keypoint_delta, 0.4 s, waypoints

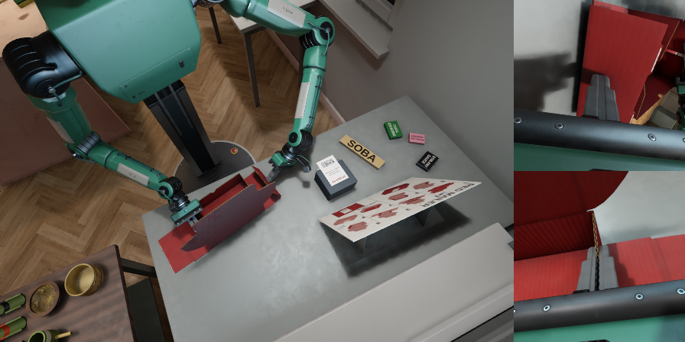R -309 990 238, 50 50 -71, -82 0 -58, 2. L -49 999 457, -59 69 -42, -56 -72 -40, 0. Base. Camera 1049, -9 89 44, 99 10 0

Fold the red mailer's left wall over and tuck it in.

R499510500497499496504499501 L502498500475466482519526513 B500500500
